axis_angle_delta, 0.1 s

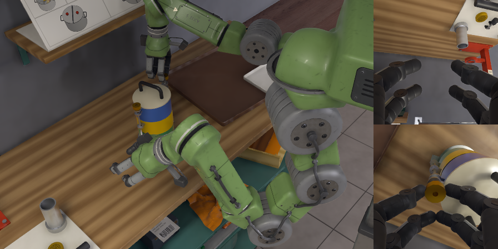R 636 -71 203, 7 3 -100, -36 93 0, 20, tips 18 -18 146, 18 18 146, -18 7 143, -18 -7 143. L 421 322 276, 75 1 -67, -2 100 0, 35, tips 18 26 147, 18 -26 146, -18 -26 146, -18 26 146. Base. Camera -103 784 997, 45 -59 -67, -83 -56 -6

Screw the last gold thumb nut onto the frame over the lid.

right position: -0.1 -0.1 -0.4; gripper: 0.5; thumb: 0.0 0.9 -0.3; index: 0.0 -1.1 -0.3; middle: 0.0 -0.1 -0.1; ring: 0.0 0.1 -0.1
left position: 0.0 0.0 0.0; gripper: 3.6; thumb: 0.0 0.1 0.0; index: 0.0 0.0 0.1; middle: 0.0 0.0 0.1; ring: 0.0 0.0 0.1
base: 0.0 0.0 0.0
